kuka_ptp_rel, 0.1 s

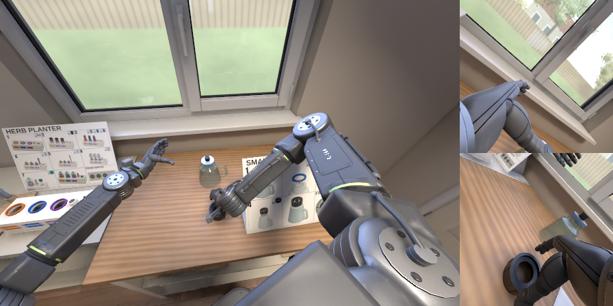R joints 88 45 -129 128 20 -67 110, 422 -151 854, 0 0 -100, 100 1 0, 81, tips 13 -10 103, 20 86 105, 5 90 105, -8 34 55, -18 33 50. L joints 56 25 -69 78 140 -9 6, 619 -64 1041, -6 -100 -7, -100 6 0, 81, tips 13 31 89, 18 -110 90, 4 -111 91, -10 -111 88, -25 -104 72. Torso joints 758. Base. Head -29 43. Camera 127 -41 1434, 64 -36 -68, -49 -87 0

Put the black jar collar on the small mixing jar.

R: PTP_REL {A1 -1.69, A2 0.10, A3 0.93, A4 -0.81, A5 -0.79, A6 0.02, A7 -0.45}
L: GRIP(80.1)
